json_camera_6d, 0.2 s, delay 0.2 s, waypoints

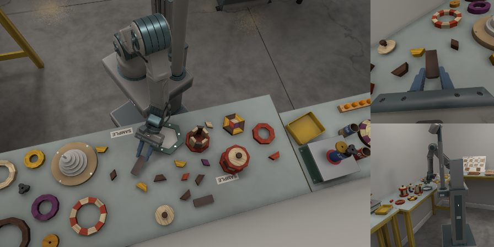R -180 139 1054, -36 90 27, -90 -41 18, 31. Base. Camera 1097, 6 -36 -93
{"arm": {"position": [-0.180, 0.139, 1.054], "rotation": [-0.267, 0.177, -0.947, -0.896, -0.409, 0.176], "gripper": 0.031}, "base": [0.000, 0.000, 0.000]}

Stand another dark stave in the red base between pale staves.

{"arm": {"position": [-0.127, 0.113, 1.015], "rotation": [-0.760, 0.262, -0.595, -0.642, -0.445, 0.624], "gripper": 0.018}, "base": [0.001, 0.000, 0.000]}
